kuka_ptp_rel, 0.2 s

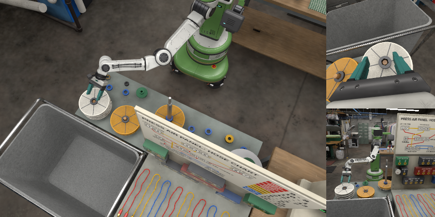R joints 14 66 56 53 -9 -65 126, 1008 -420 178, 78 -9 -62, -12 -99 0, 67. Torso joints 384. Base. Camera 1382 263 1548, -33 -17 -93, -44 90 -1

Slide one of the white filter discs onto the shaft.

PTP_REL {A1 1.32, A2 0.59, A3 -0.62, A4 -3.09, A5 -0.57, A6 1.84, A7 1.06}
